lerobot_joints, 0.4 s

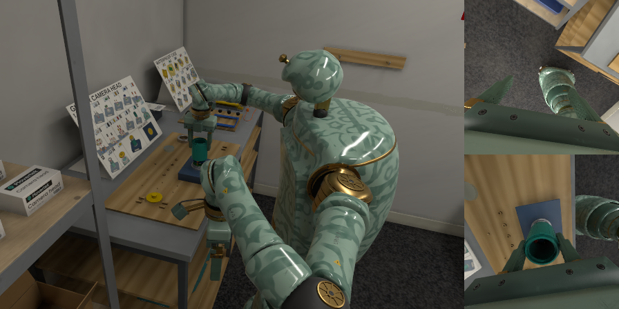R joints 82 62 -62 122 139 -133 -151, 415 -283 994, -1 0 -100, -98 21 1, 58. L joints 108 70 -85 138 143 -119 108, 341 271 1021, 0 0 -100, -1 -100 0, 110. Torso joints 287. Base. Camera 359 801 1586, -5 -87 -50, -100 2 8
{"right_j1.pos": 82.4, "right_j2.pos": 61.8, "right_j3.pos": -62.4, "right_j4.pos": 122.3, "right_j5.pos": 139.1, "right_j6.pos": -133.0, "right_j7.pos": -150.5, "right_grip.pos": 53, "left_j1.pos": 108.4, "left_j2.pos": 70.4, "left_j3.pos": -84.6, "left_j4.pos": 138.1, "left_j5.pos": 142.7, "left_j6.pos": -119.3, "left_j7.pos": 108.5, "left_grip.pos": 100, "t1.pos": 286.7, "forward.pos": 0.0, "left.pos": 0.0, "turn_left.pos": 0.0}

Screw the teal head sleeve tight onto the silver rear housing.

{"right_j1.pos": 77.9, "right_j2.pos": 62.0, "right_j3.pos": -61.2, "right_j4.pos": 122.8, "right_j5.pos": 134.0, "right_j6.pos": -130.4, "right_j7.pos": -152.9, "right_grip.pos": 44, "left_j1.pos": 108.5, "left_j2.pos": 70.4, "left_j3.pos": -84.6, "left_j4.pos": 138.1, "left_j5.pos": 142.7, "left_j6.pos": -119.3, "left_j7.pos": 108.5, "left_grip.pos": 100, "t1.pos": 286.7, "forward.pos": 0.0, "left.pos": 0.0, "turn_left.pos": 0.0}
